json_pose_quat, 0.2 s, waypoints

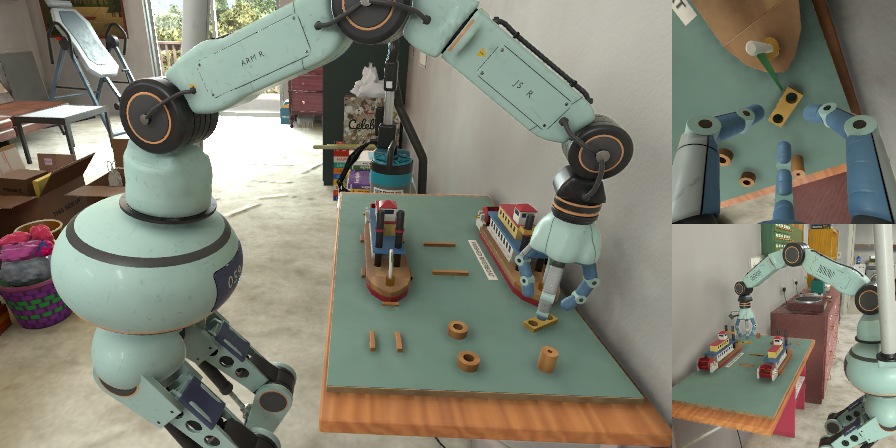R 593 -99 60, -3 3 -100, 56 -83 -4, 49, tips 0 -32 147, 28 16 146, -28 16 147. Base. Camera 316 -703 451, -9 90 -42, 99 11 1
{"arm": {"position": [0.593, -0.099, 0.060], "rotation": [0.020, -0.956, -0.293, 0.007], "gripper": 0.049, "thumb": [0.000, -0.032, 0.147], "index": [0.028, 0.016, 0.146], "middle": [-0.028, 0.016, 0.147]}, "base": [0.000, 0.000, 0.000]}

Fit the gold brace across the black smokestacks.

{"arm": {"position": [0.599, -0.101, 0.052], "rotation": [0.018, -0.956, -0.293, 0.003], "index": [0.027, 0.016, 0.147], "middle": [-0.027, 0.016, 0.147]}}
